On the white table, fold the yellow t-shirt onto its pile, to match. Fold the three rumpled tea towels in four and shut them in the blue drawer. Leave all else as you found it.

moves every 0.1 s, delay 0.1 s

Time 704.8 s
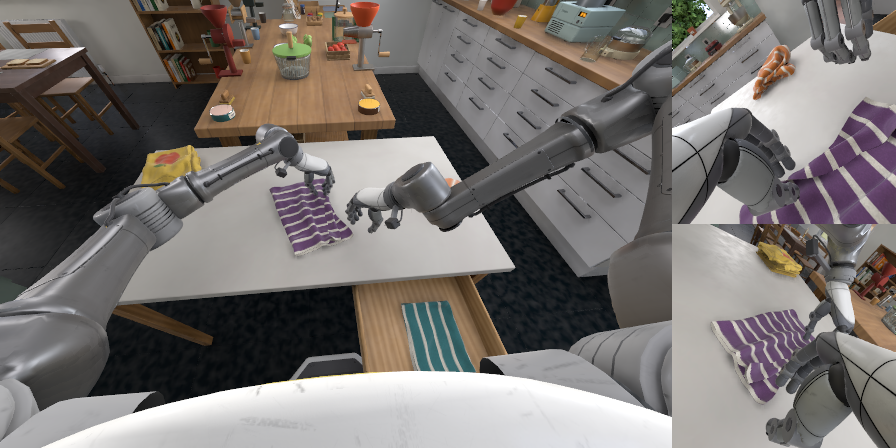C553 R520631346498600499429499570039t514523634i525578635m506579635r489579631e612530320 L484640387503600501403503477015t516465635i524433635m507433635r488433632e402590315

R527494495499514499500 L501498487500498500500
R529494496499514499500e518495484 L501498487500498500500e493500497
R528495497500513500500e515495484 L501498488500497500500
R525496497500512500500e515497485 L501498489
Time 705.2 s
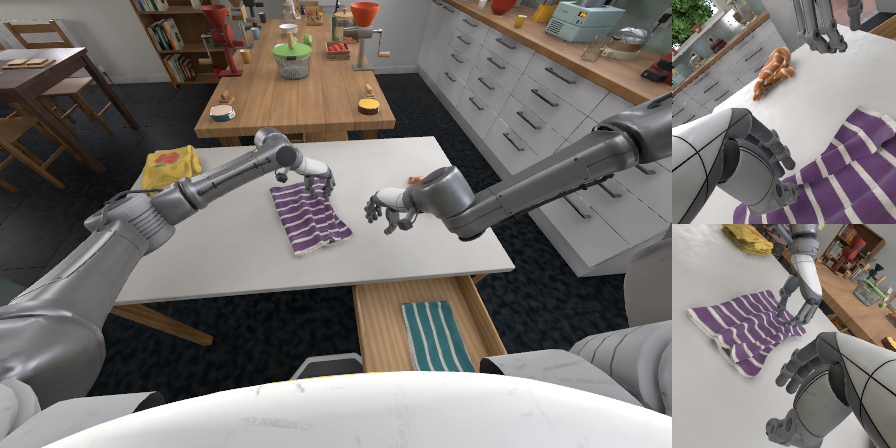C553 R531629344499600499443500582039t514523634i525578635m506579635r489579631e619529314 L485639383503600501404503474015t516465635i524433635m507433635r488433632e399590314

R521497497500510499500 L501499490500498500500
R516498498500507499500 L500499492
R509499499500504499500 L500499494
R503499499
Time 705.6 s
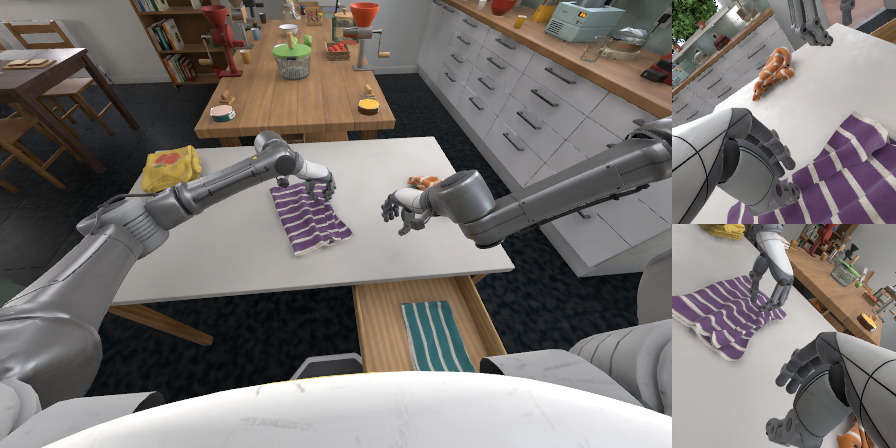C553 R540628344498600499456500590039t514523634i525578635m506579635r489579631e625528308 L485639379503600501405503470015t516465635i524433635m507433635r488433632e397591312

hold
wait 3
L499499499
hold
L498499499
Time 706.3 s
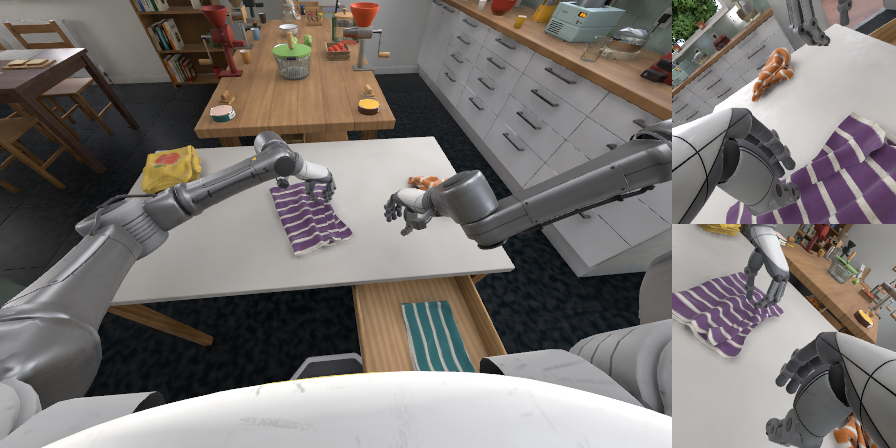C553 R541628344499600499457500590039t514523634i525578635m506579635r489579631e625528308 L486639379503600501404503471015t516465635i524433635m507433635r488433632e397591312

hold
hold
L500499498
L501499493
L502500488
